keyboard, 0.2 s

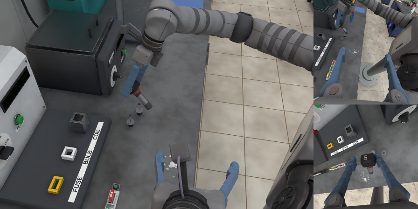R -67 663 670, -37 92 -12, 36 26 90, 61. L 83 488 284, 22 56 80, 98 -9 -20, 124. Camera 861, 2 74 67, 100 -2 0

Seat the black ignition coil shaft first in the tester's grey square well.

R> a50 r15 s13 i3 q9 j13 x10
